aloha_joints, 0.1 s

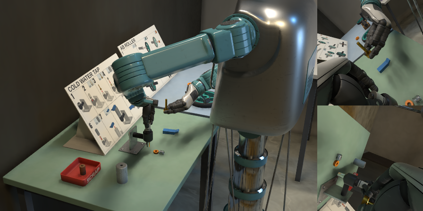R joints 27 37 -81 112 -23 -15 -16, 341 27 141, 83 37 -41, -39 92 4, 6, tips 16 31 124, 16 61 125, 6 45 63. L joints 78 48 -114 105 95 -26 -35, 368 135 128, -2 -2 -100, -17 99 -2, 13, tips 15 -31 124, 21 -59 126, 4 -59 125. Torso joints 479. Base. Camera -300 1354 886, 41 -80 -44, -89 -45 -1
[1.362, 0.839, -1.988, 1.838, 1.665, -0.449, -0.612, 0.14, 0.015, -0.031, 0.124, 0.021, -0.059, 0.126, 0.004, -0.059, 0.125, 0.475, 0.645, -1.411, 1.961, -0.399, -0.262, -0.276, 0.07, 0.016, 0.031, 0.124, 0.016, 0.061, 0.125, 0.006, 0.045, 0.063, 0.479, 0.000, 0.000, 0.000]

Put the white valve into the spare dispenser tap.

[1.341, 0.831, -1.986, 1.818, 1.665, -0.438, -0.627, 0.00, 0.017, -0.044, 0.121, 0.020, -0.049, 0.123, 0.004, -0.056, 0.124, 0.475, 0.645, -1.411, 1.962, -0.399, -0.262, -0.276, 0.00, 0.018, 0.053, 0.116, 0.019, 0.039, 0.116, 0.006, 0.045, 0.063, 0.479, 0.000, 0.000, 0.000]
